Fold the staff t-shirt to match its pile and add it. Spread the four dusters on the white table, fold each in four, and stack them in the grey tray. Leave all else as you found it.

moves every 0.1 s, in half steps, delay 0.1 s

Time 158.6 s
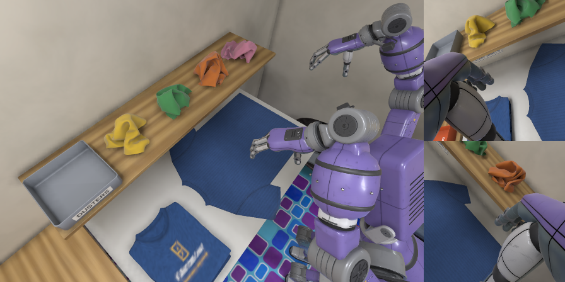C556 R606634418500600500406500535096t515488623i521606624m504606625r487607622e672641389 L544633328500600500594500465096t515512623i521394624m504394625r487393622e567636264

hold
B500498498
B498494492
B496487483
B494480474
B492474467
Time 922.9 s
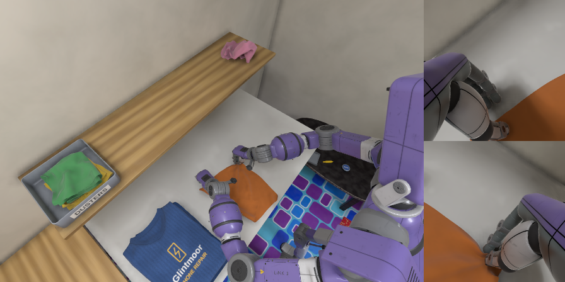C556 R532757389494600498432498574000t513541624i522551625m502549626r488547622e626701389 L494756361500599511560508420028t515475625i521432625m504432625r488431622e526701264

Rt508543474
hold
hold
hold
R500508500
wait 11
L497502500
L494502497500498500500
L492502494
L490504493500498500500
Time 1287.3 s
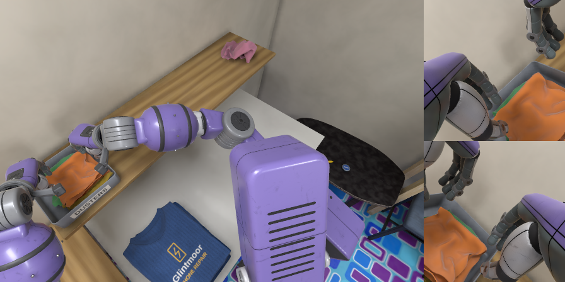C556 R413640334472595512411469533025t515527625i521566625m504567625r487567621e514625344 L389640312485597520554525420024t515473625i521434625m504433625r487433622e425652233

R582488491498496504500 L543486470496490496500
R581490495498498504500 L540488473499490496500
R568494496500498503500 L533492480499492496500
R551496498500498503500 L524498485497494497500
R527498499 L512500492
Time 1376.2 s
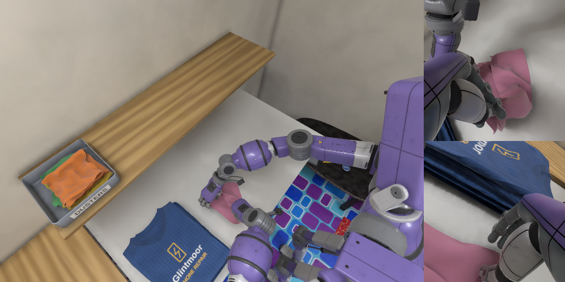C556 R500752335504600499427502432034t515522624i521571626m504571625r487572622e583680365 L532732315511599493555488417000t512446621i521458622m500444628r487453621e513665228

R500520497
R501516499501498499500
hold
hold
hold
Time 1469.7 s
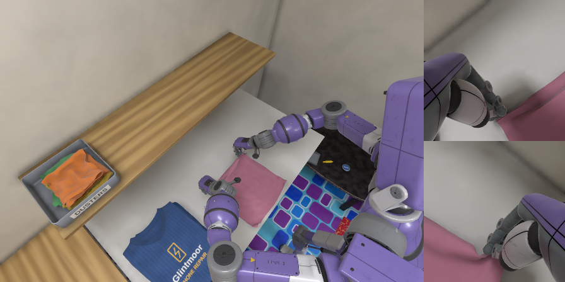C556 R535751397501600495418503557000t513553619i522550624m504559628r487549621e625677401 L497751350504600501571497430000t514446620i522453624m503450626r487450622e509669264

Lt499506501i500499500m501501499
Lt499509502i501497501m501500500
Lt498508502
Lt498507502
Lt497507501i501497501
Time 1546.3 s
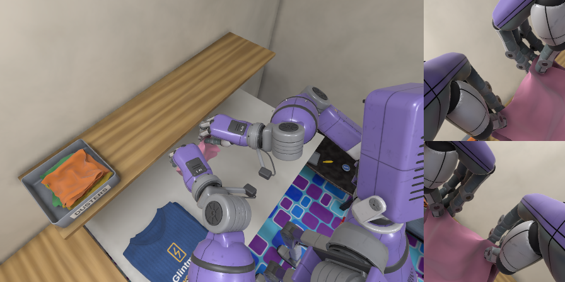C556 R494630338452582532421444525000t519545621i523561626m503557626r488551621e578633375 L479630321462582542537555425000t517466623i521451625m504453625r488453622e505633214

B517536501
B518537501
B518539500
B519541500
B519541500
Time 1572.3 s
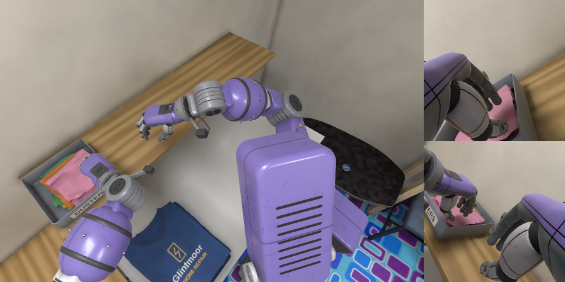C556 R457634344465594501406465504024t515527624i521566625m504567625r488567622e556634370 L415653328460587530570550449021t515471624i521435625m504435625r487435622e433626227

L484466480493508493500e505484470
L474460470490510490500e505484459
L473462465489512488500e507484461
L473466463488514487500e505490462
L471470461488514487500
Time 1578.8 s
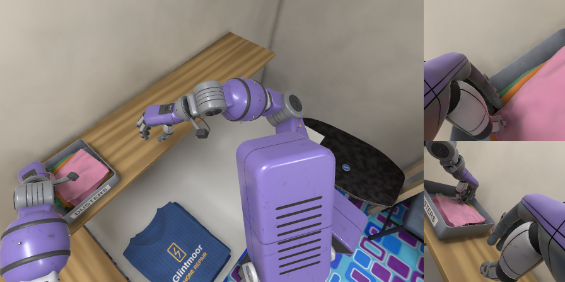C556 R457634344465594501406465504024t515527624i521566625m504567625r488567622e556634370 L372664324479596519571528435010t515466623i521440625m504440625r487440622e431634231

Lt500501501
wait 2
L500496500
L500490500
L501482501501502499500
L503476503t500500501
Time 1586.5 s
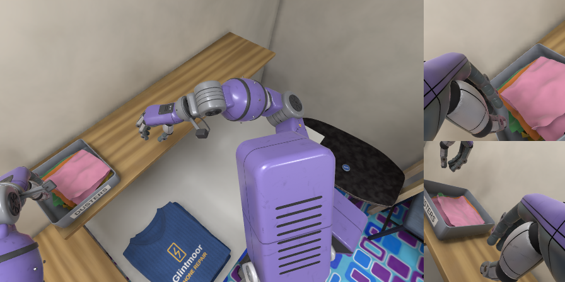C556 R457635344466594501406466505025t515527624i521567625m504567625r488568622e557634370 L391637303494600507566509425012t515467625i521440625m504439625r487439622e434623218

R517502498500510497500t500483500i500517500m500517500r500517500 L527492479503500503500t500517500i500483500m500483500r501488500
R518502496500510497500t500482500i500517500m500517500r500517500 L527492477503500503500t500518500i500482500m500483500r500484500
R518504496500510497500t500482500i500517500m500518500r500517500 L527494477503500503500t500518500i500482500m500483500r500481500
R518502496500510497500t500482499i500517499m500518500r500518500 L529496478503500503500t500518500i500483500m500483500r500479500
R520502498500510497500t500486498i500513498m500514500r500511500 L530496477503500503500t500518499i500483500m500482500r500481499
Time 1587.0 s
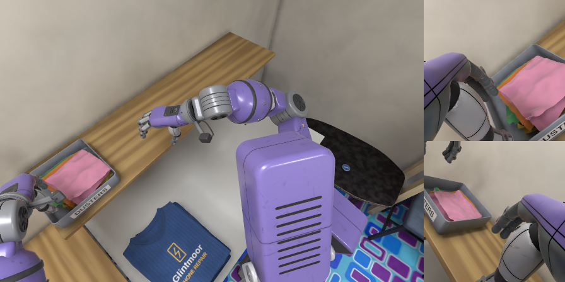C556 R461635343467594504406467512076t515502625i521592626m504592625r488593622e559633370 L397636298491599510565513425061t515491625i521415626m504415626r487416622e434623209

R520504498500510497500r500508499 L530496480503500503500t500516498i500488499m500484499r500484499
R518504496500510497500 L530496480503500503500i500492498r500491499
R518504496500510497500i500501500r500503500 L530498480503500503500m500495500r500495500
R518502496499510499500 L529500478504500502500
R520504495499510499500 L530502480
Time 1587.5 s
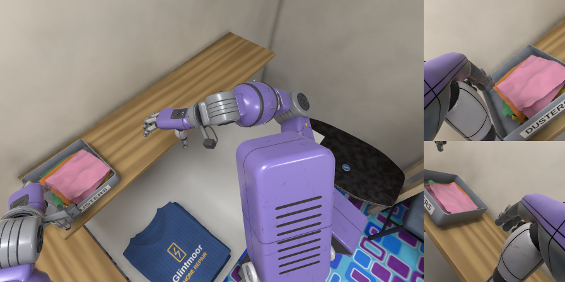C556 R466636343470595507407469521096t515488623i521606624m504606625r487606621e561631369 L404635292488598513565517426096t515512623i521399626m504394625r487394621e435625201

R520504495499508496500 L530502480501500501500e509500472
R518504496499508496500 L530502482
R518504496499510496500 L532504481501500501500
R518506496500510497500 L530506482501500501500
R518506496500508497500 L532506481504500502500
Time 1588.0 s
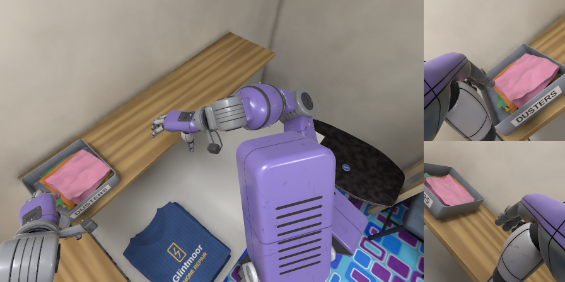C556 R471637342473596508409472529096t515488623i521606624m504606625r487607622e563630369 L412635287486598514565520426096t515512623i521399626m504393626r487393622e437626194

R520506495499508496500 L533506482e500520483
R520506495499510496500 L533506482501500501500
R518506496499510496500 L532508484501500501500
R518506496500510497500 L532508484
R516504496500508497500 L526508487501500501500
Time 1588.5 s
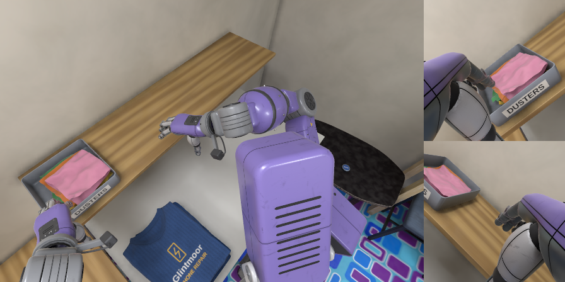C556 R476638341476597510411474537096t515488623i521606624m504606625r487607622e565629369 L420637283484597517564523427096t515512623i521399626m504393626r487393622e438630189

R511504497 L519506491
R504502499499502499500 L510504496
hold
R500500500
hold
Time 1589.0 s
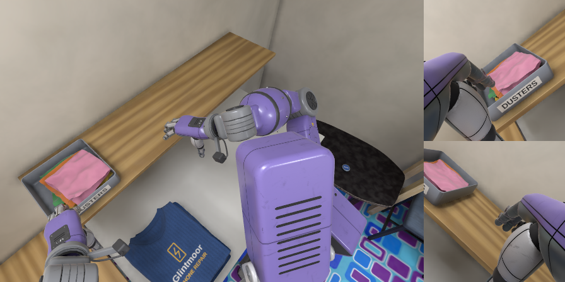C556 R479639340478597510412476540096t515488623i521606624m504606625r487607622e566628369 L425638281484597518564524427096t515512623i521399626m504393626r487393622e439631187

hold
hold
hold
hold
hold
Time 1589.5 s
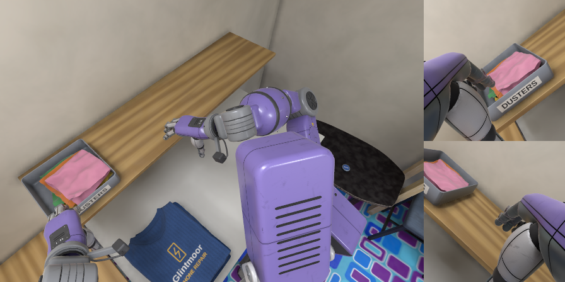C556 R479639340478597510412476540096t515488623i521606624m504606625r487607622e566629369 L425638281484597518564524427096t515512623i521399626m504393626r487393622e439631187

hold
hold
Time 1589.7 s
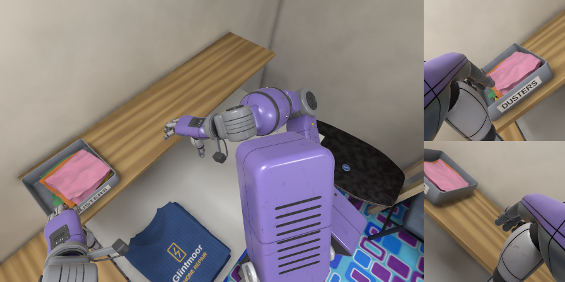C556 R479639340478597510412476540096t515488623i521606624m504606625r487607622e566629369 L425638281484597518564524427096t515512623i521399626m504393626r487393622e439631187

hold
hold
hold
hold
hold
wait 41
done
